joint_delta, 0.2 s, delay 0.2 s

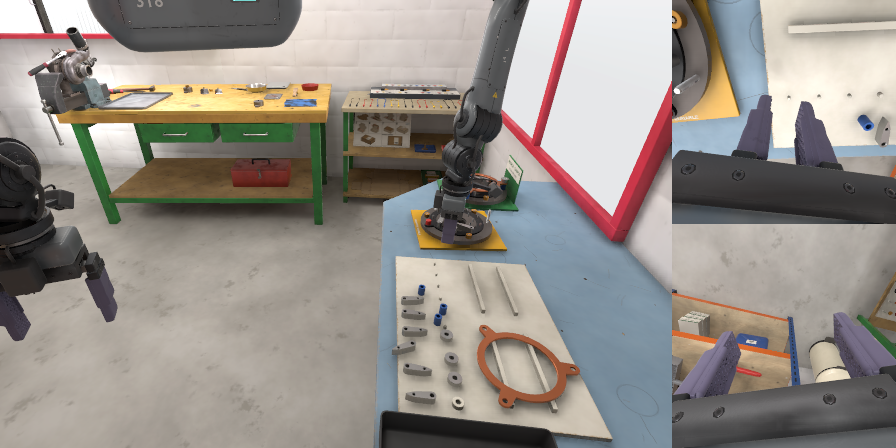R joints 65 56 -95 125 -76 -26 157, 307 -243 259, 0 0 -100, 0 100 0, 94. L joints 11 88 -92 106 -9 -18 -35, 90 501 103, 0 0 -100, 79 -61 0, 26. Torso joints 619. Base. Camera 753 -5 613, -82 25 -52, 30 95 -1

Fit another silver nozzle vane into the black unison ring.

R501500501501499501501500 L611404503559352371732500 B500500500
